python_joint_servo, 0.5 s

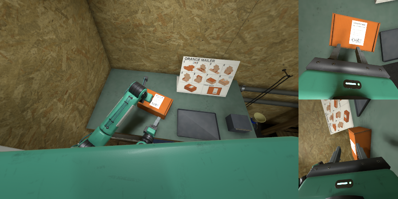R joints -8 4 -54 90 95 85 8, 410 -75 125, 84 -52 -17, -15 9 -98, 49. L joints 20 6 -40 100 13 -87 12, 551 -9 186, 35 -22 -91, -52 -85 0, 50. Torso joints 924. Base. Head -3 58. Camera 123 -3 851, 53 -3 -85, -5 -100 0
right.servo_j([-0.146, 0.075, -0.939, 1.570, 1.658, 1.479, 0.133])
right.gripper.move(0.049)
left.servo_j([0.343, 0.097, -0.700, 1.743, 0.225, -1.520, 0.202])
left.gripper.move(0.050)
torso.move(0.924)
base.move(0.000, 0.000, 0.000)
head.move(-0.051, 1.005)

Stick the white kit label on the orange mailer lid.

finish()
